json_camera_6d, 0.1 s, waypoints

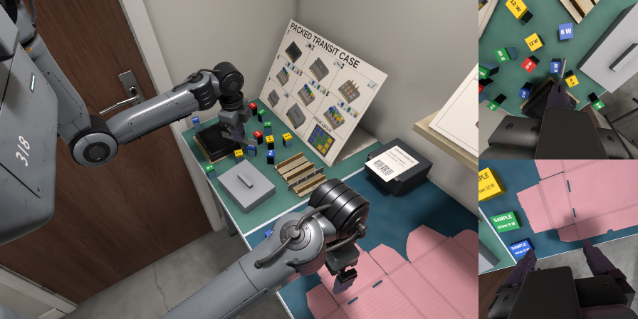R 172 206 598, 13 65 75, 37 67 -64, 94. L -3 -75 936, 14 65 75, -47 71 -53, 2. Base. Camera 739, -13 -65 -75
{"right": {"position": [0.172, 0.206, 0.598], "rotation": [0.919, -0.362, 0.154, 0.372, 0.671, -0.642], "gripper": 0.094}, "left": {"position": [-0.003, -0.075, 0.936], "rotation": [0.873, 0.279, -0.401, -0.469, 0.706, -0.530], "gripper": 0.002}, "base": [0.000, 0.000, 0.000]}

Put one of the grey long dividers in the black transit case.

{"right": {"position": [0.172, 0.206, 0.598], "rotation": [0.919, -0.362, 0.154, 0.371, 0.670, -0.643], "gripper": 0.094}, "left": {"position": [-0.086, -0.098, 0.977], "rotation": [0.537, 0.589, -0.605, -0.833, 0.482, -0.270], "gripper": 0.000}, "base": [0.000, 0.001, -0.001]}
